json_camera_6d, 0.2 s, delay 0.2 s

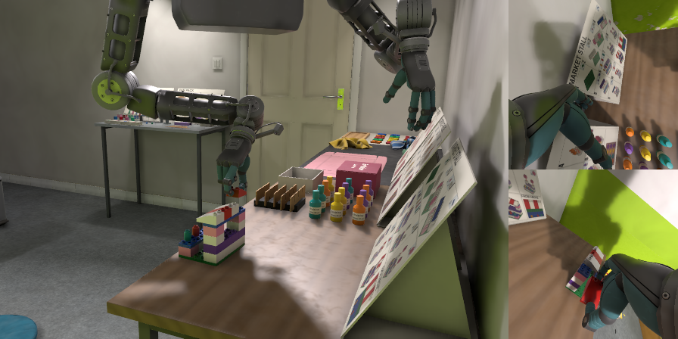R -45 61 1010, -4 99 14, -39 11 -91, 27, tips 16 18 109, 16 74 110, 6 45 62, -10 43 56. L 346 -138 993, -17 77 62, -30 -64 71, 96, tips 15 12 123, 21 -106 124, 4 -106 125, -13 -107 122. Base. Camera 390, 2 -97 -22
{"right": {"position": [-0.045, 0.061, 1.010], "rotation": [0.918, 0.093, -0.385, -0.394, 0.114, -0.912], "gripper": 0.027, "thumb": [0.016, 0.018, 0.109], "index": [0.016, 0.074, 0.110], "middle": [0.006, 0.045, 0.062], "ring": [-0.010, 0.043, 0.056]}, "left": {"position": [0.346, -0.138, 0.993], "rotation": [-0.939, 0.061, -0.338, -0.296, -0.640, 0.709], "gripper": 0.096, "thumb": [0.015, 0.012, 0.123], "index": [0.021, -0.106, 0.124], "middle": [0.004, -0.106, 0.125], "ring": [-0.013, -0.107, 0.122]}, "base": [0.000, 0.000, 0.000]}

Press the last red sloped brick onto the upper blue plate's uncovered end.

{"right": {"position": [-0.046, 0.065, 0.992], "rotation": [0.996, -0.011, 0.088, 0.089, 0.157, -0.984], "gripper": 0.011, "thumb": [0.018, 0.038, 0.102], "index": [0.018, 0.059, 0.106], "middle": [0.006, 0.045, 0.062], "ring": [-0.010, 0.043, 0.056]}, "left": {"position": [0.346, -0.138, 0.993], "rotation": [-0.939, 0.061, -0.337, -0.296, -0.640, 0.709], "gripper": 0.096, "thumb": [0.015, 0.012, 0.123], "index": [0.021, -0.106, 0.124], "middle": [0.004, -0.106, 0.125], "ring": [-0.013, -0.107, 0.122]}, "base": [0.000, 0.000, 0.000]}
